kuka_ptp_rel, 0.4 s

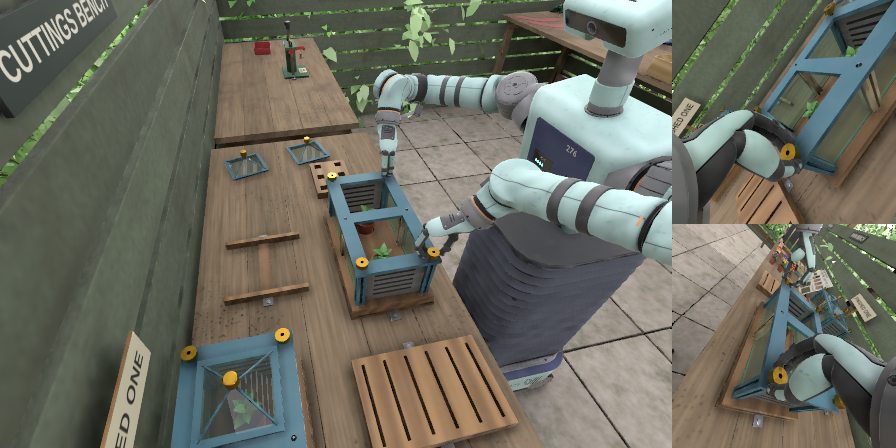R joints 64 64 -33 113 -113 88 144, 479 -151 166, 0 0 -100, 37 93 0, 20, tips 12 23 104, 21 55 106, 6 57 105. L joints 118 75 -100 130 -131 68 -122, 478 153 166, -1 0 -100, -98 21 1, 20, tips 14 -23 104, 20 -55 105, 5 -56 105. Torso joints 195. Base. Camera 766 566 690, -14 -71 -69, -98 21 -1

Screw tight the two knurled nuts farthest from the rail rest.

R: PTP_REL {A1 14.23, A2 -6.08, A3 -14.60, A4 -20.43, A5 14.20, A6 22.54, A7 -63.20}
R: GRIP(26.1)
R: SET_thumb({thumb_x 0.0, thumb_y -2.1, thumb_z 0.1})
R: SET_index({index_x -0.3, index_y 2.7, index_z 0.2})
R: SET_middle({middle_x 0.0, middle_y 1.9, middle_z 0.2})
L: PTP_REL {A1 6.05, A2 -16.42, A3 -2.70, A4 -7.57, A5 -2.18, A6 35.46, A7 32.42}
L: GRIP(24.5)
L: SET_thumb({thumb_x 0.0, thumb_y 1.0, thumb_z 0.1})
L: SET_index({index_x -0.1, index_y -2.0, index_z 0.2})
L: SET_middle({middle_x 0.0, middle_y -1.4, middle_z 0.2})
SET_torso({t1 -1.1})
